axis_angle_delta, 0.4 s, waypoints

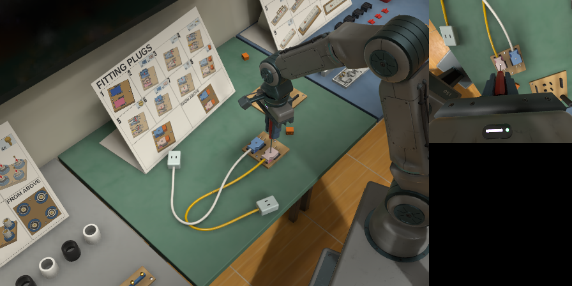R 446 -114 878, 0 0 -100, 81 -58 0, 20. Base. Camera 147 788 1932, 30 -57 -76, -90 -44 -2

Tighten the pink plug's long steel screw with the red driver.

position: 0.0 0.0 -0.1; rotation: 0.00 0.00 -1.00 44.0; gripper: 1.4
